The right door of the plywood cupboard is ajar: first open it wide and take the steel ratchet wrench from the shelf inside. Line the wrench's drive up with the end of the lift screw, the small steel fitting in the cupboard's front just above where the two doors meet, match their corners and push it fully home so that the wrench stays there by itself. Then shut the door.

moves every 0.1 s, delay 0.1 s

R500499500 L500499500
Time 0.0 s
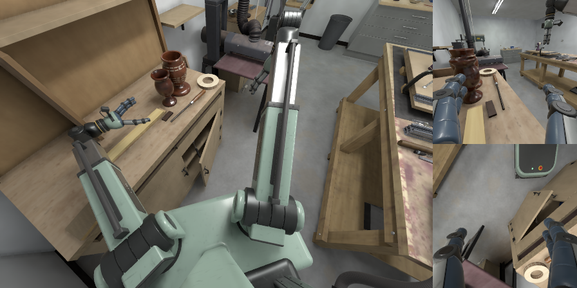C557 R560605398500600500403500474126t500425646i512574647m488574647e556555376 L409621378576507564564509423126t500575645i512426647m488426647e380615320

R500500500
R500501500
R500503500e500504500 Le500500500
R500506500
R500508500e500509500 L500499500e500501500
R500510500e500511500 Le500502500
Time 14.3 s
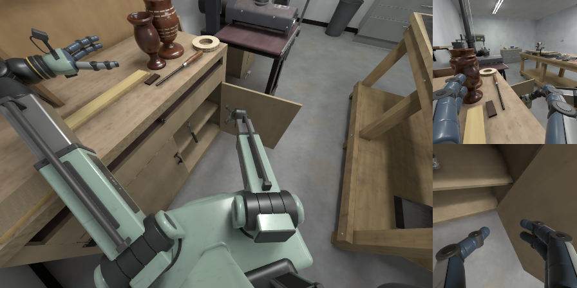C557 R516696430487577563573464559051t500465645i512533646m488533646e524643367 L404562379576507564564509424126t500575645i512426647m488426647e374567323

R421541490493506523500
R422542490492507523500
R422542491491507522500
R423543491491507520500
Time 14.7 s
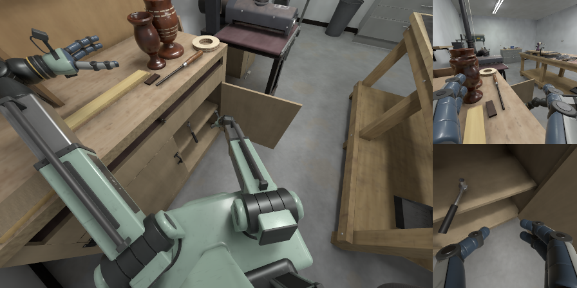C557 R491709427473576559583487555051t500465645i512533646m488533646e511654368 L404562379576507564564509424126t500575645i512426647m488426647e374567323

R423542490491507518500
R427539490492506515500
R433534490492505512500
R445527491494504509500
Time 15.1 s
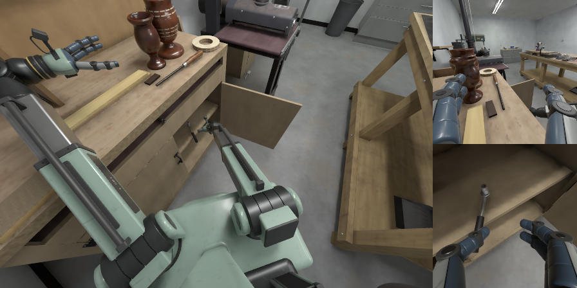C557 R468722424463575554587508549051t500465645i512533646m488533646e496666369 L404562379576507564564509424126t500575645i512426647m488426647e374567323

R458520492495502506500
R473512494497501504500
hold
hold
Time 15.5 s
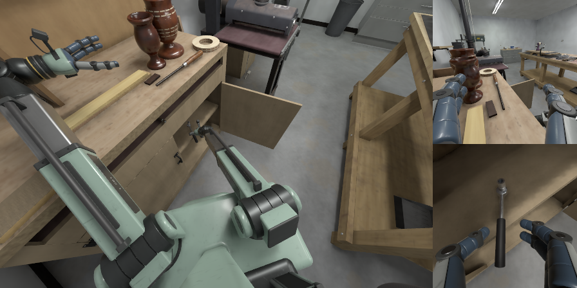C557 R455728421459575552587516546051t500465645i512533646m488533646e488670369 L404562379576507564564509424126t500575645i512426647m488426647e374567323

hold
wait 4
R501498501
hold
hold
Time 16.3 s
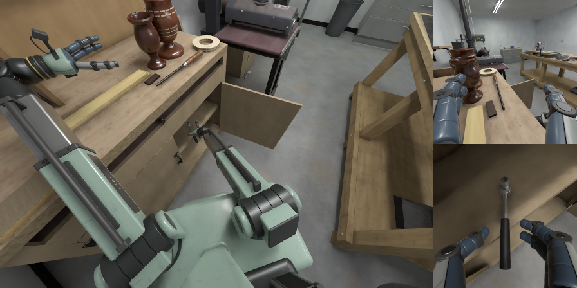C557 R454728421459575551587517546051t500465645i512533646m488533646e488671370 L404562379576507564564509424126t500575645i512426647m488426647e374567323

hold
hold
R498504501497500498500t500505500i500496500m500496500
R497508502493500497500
R495514504489500495500t500505500i500496500m500496500
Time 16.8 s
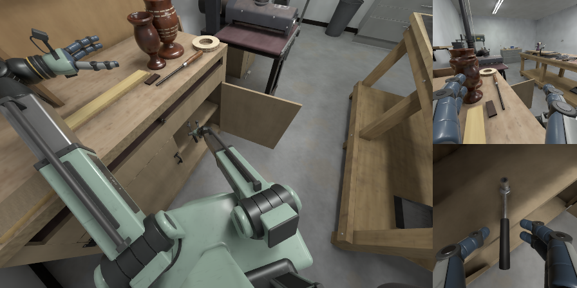C557 R454729421459576550587516546047t500467646i512532646m488532646e487670371 L404562379576507564564509424126t500575645i512426647m488426647e374567323

R494517506486500494500t500505500i500496500m500496500
R494519506485500493500t500505500i500496500m500496500
R494519507484500492500t500505500i500496500m500496500
R494517506486499493500t500505500i500496500m500496500
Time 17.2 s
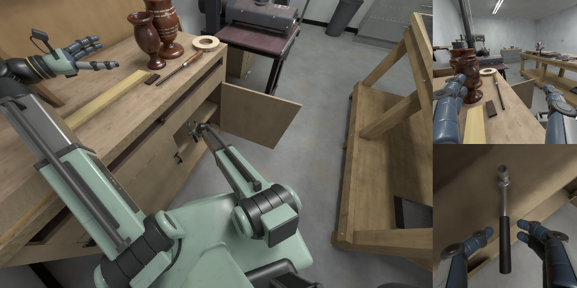C557 R452734423464585539588517543036t500474646i512527646m488527646e483672380 L404562379576507564564509424126t500575645i512426647m488426647e374567323

R495514505488499494500t500505500i500496500m500496500
Rt500505500i500496500m500496500
R498505501495500498500t500505500i500496500m500496500
Rt500501500i500496500m500496500
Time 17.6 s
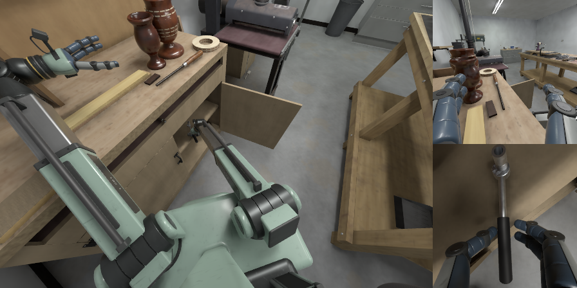C557 R451739424469591529589517542027t500479646i512523646m488523646e479673386 L404562379576507564564509424126t500575645i512426647m488426647e374567323

Rt500499500i500496501m500496501
Ri500496500m500496500
R499500500500500500500i500495500m500495500
R499501500i500494500m500495500
Rm500495500
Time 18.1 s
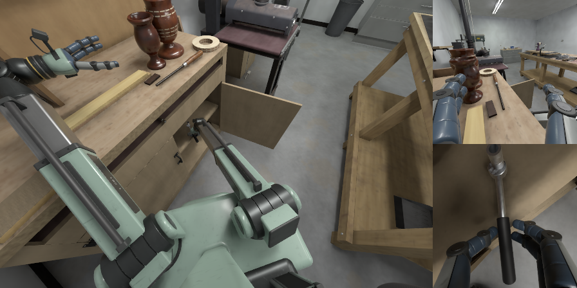C557 R451739424470591527589517541022t500479646i512520647m488517647e479672387 L404562379576507564564509424126t500575645i512426647m488426647e374567323

Ri500494500m500499500
Ri500493500m500501500
hold
R498500499i500492499
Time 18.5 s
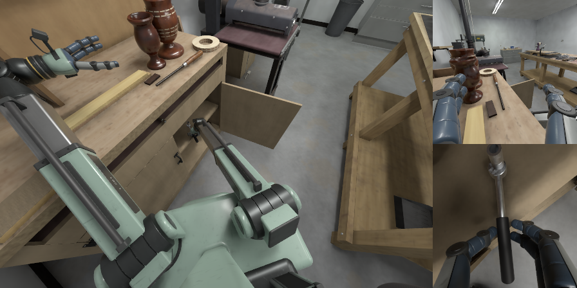C557 R451739424470591528590517541022t500478646i512519648m488516647e479672387 L404562379576507564564509424126t500575645i512426647m488426647e374567323

R500495497503499502500i500492499
R503489494506499504500i500492499
R507483492509500505500t500507498i500494498m500494498
R508482491509500505500t500520492i500486493m500485494
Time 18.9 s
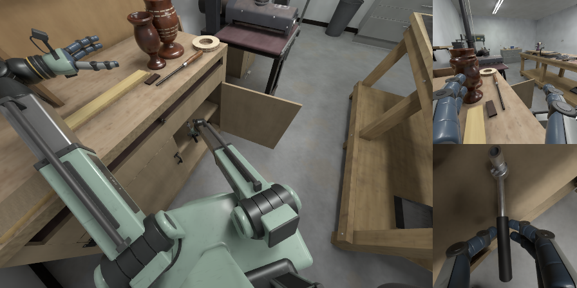C557 R452736423467589531589517543016t500480645i512511647m488515647e481671383 L404562379576507564564509424126t500575645i512426647m488426647e374567323

R506487493507500503500t500529486i500480489m500477490
Rt500526485i500480489m500478489
Rt500517491i500484493m500484493
R501498500t500492507i500505505m500505505
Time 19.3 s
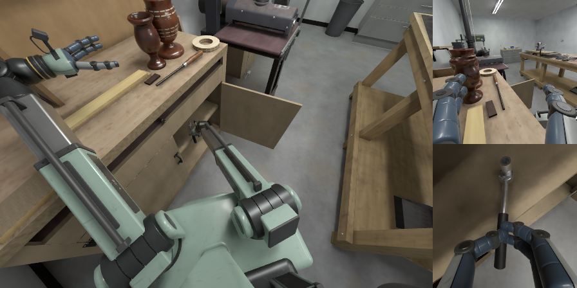C557 R453733421465586537588517544000t500498639i512500642m488501642e483670378 L404562379576507564564509424126t500575645i512426647m488426647e374567323

Ri500504505m500505505
Rt500495505i500503503m500502503
Rt500500502
Rt500492500i500512500m500511500
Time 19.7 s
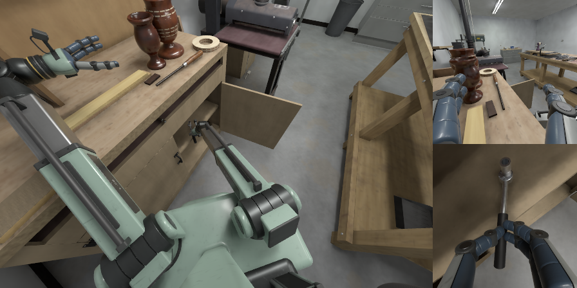C557 R453733421465586537588517544000t500491645i512504646m488505646e483670378 L404562379576507564564509424126t500575645i512426647m488426647e374567323

R499499500500501499500t500480500i500524500m500523500
R498499500500502499500
R497499499499503499500i500514500
R496499499499504499500m500506500
